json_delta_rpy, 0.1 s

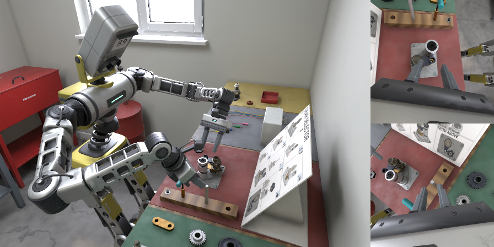R 528 -173 131, 38 42 -82, 74 -67 0, 26. L 487 44 109, -11 -56 -82, -98 20 0, 45. Camera 744 -724 680, -36 79 -50, 91 40 -3

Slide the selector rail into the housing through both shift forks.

{"left": {"position": {"x": -1.4, "y": 14.1, "z": 8.1}, "rotation": {"roll": 0.0, "pitch": -0.1, "yaw": 5.0}, "grip": 0.42}}
